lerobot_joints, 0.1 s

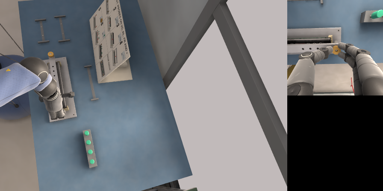R joints 129 57 -132 122 -73 12 -135, 627 -392 964, -1 0 -100, 24 -97 0, 13, tips 0 -18 175, 15 17 178, -15 19 178. Torso joints 650. Base. Camera 876 -682 2002, 13 36 -93, 99 6 16
{"j1.pos": 128.6, "j2.pos": 56.7, "j3.pos": -132.2, "j4.pos": 121.7, "j5.pos": -72.8, "j6.pos": 12.5, "j7.pos": -134.6, "grip.pos": 9, "thumb_x.pos": 0.0, "thumb_y.pos": -17.7, "thumb_z.pos": 175.4, "index_x.pos": 15.2, "index_y.pos": 17.0, "index_z.pos": 177.6, "middle_x.pos": -15.2, "middle_y.pos": 19.5, "middle_z.pos": 177.6, "t1.pos": 649.9, "forward.pos": 0.0, "left.pos": 0.0, "turn_left.pos": 0.0}

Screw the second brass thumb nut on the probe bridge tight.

{"j1.pos": 128.0, "j2.pos": 57.1, "j3.pos": -131.2, "j4.pos": 121.6, "j5.pos": -73.4, "j6.pos": 12.3, "j7.pos": -110.7, "grip.pos": 0, "thumb_x.pos": 0.0, "thumb_y.pos": 3.7, "thumb_z.pos": 165.0, "index_x.pos": 15.2, "index_y.pos": -1.1, "index_z.pos": 169.5, "middle_x.pos": -15.2, "middle_y.pos": 0.4, "middle_z.pos": 169.6, "t1.pos": 649.6, "forward.pos": -0.1, "left.pos": 0.0, "turn_left.pos": 0.0}
